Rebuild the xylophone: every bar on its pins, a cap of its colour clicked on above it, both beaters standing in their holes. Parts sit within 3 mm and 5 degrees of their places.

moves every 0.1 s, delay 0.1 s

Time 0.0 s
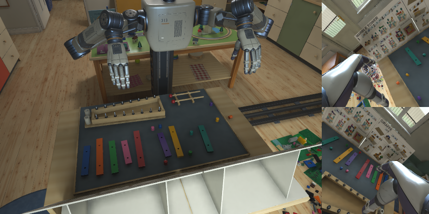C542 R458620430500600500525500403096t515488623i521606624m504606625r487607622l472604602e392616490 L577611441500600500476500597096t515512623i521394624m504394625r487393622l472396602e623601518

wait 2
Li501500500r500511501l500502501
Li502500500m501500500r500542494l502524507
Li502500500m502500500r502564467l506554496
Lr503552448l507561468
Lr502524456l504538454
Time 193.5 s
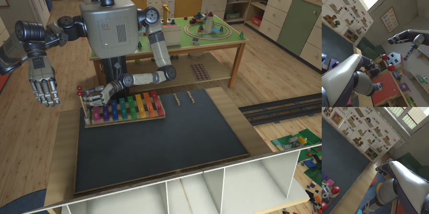C542 R396620404500600500538500407096t515488623i521606624m504606625r487607622l472604602e322616455 L408648433403500475475501597024t515473625i524433626m506433626r490459566l479461559e503675524

L521494506t500505500i500495500m500495500e524493504
L533485509t500510500i500490500m500490500e535488505
L538476510e540483504
L539466510e542477502
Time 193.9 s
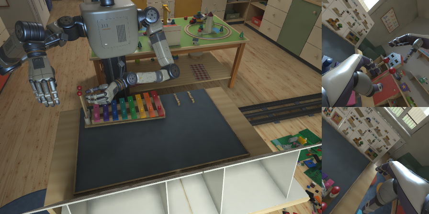C542 R396621404500600500538500407096t515488623i521606624m504606625r487607622l472604602e322616455 L414645435403500475475501597033t515477625i524429626m506429626r490459566l479461559e510673526

L535462509e539474499
L528468507e531477499
L520479505e523483501
L511491503
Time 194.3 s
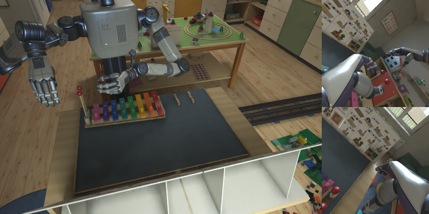C542 R396620404500600500538500407096t515488623i521606624m504606625r487607622l472604602e322616455 L428632439403500475475501597044t515482625i524423626m506423626r490459566l479461559e525664526

hold
hold
hold
hold
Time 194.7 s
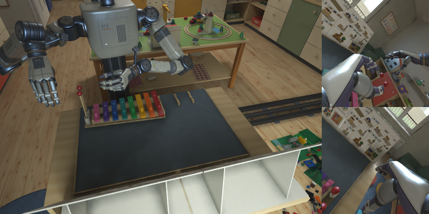C542 R396620404500600500538500407096t515488623i521606624m504606625r487607622l472604602e322616455 L431630440403500475475501597044t515482625i524423626m506423626r490459566l479461559e528662526

hold
hold
hold
hold
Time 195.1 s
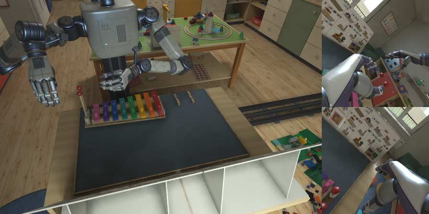C542 R396620404500600500538500407096t515488623i521606624m504606625r487607622l472604602e322616455 L431630440403500475475501597044t515482625i524423626m506423626r490459566l479461559e528662526

hold
hold
hold
hold
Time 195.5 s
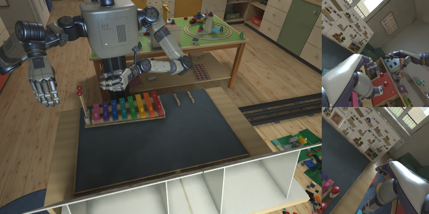C542 R396620404500600500538500407096t515488623i521606624m504606625r487607622l472604602e322616455 L431630440403500475475501597044t515482625i524423626m506423626r490459566l479461559e528662526

done
